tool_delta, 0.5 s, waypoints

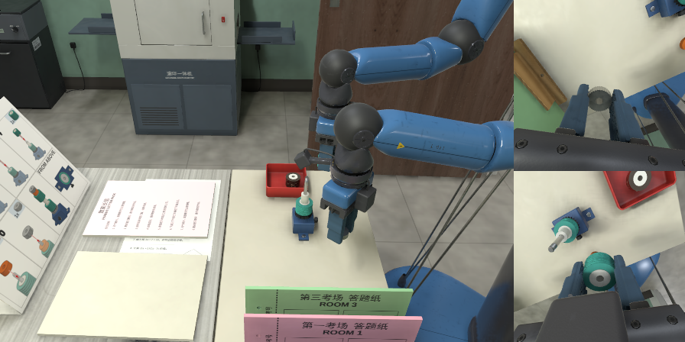R 163 577 819, 0 100 0, 29 0 96, 38. L 159 574 587, 0 100 0, 64 0 77, 29. Base. Camera 746, 0 60 80, 100 0 0

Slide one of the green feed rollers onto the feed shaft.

R533446493500500500463 L500500500500500500471 B500500500
